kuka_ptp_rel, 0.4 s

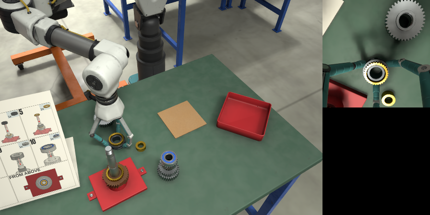R joints 103 66 -100 105 90 -84 -51, 587 -404 16, 0 0 -100, 1 100 0, 50, tips 0 -31 198, 27 15 199, -28 16 199. Torso joints 250. Base. Camera 1122 -508 765, -59 30 -75, 46 89 -1

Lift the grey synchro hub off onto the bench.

PTP_REL {A1 0.23, A2 0.08, A3 0.23, A4 0.01, A5 0.21, A6 -0.40, A7 -0.09}
GRIP(52.1)
SET_thumb({thumb_x 0.0, thumb_y -15.9, thumb_z 3.5})
SET_index({index_x 21.4, index_y 11.7, index_z 6.0})
SET_middle({middle_x -21.0, middle_y 13.0, middle_z 5.9})
